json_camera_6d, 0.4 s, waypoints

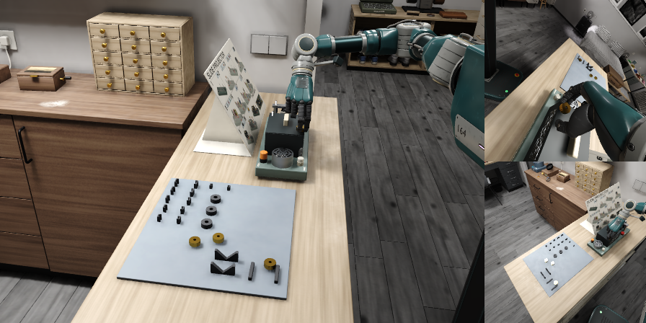R 180 -113 1350, -3 88 48, -12 47 -87, 38, tips 15 23 124, 24 73 126, 6 79 127, -10 40 66, -21 39 59. Base. Camera 695, 2 -87 -49
{"arm": {"position": [0.180, -0.113, 1.350], "rotation": [0.992, 0.087, -0.093, -0.124, 0.471, -0.873], "gripper": 0.038, "thumb": [0.015, 0.023, 0.124], "index": [0.024, 0.073, 0.126], "middle": [0.006, 0.079, 0.127], "ring": [-0.010, 0.040, 0.066], "little": [-0.021, 0.039, 0.059]}, "base": [0.000, 0.000, 0.000]}

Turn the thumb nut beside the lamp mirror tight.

{"arm": {"position": [0.166, -0.114, 1.352], "rotation": [0.991, 0.095, -0.099, -0.132, 0.476, -0.870], "gripper": 0.026, "thumb": [0.015, 0.024, 0.124], "index": [0.023, 0.068, 0.125], "middle": [0.006, 0.060, 0.122], "ring": [-0.010, 0.040, 0.065], "little": [-0.021, 0.039, 0.059]}, "base": [0.000, 0.000, 0.000]}
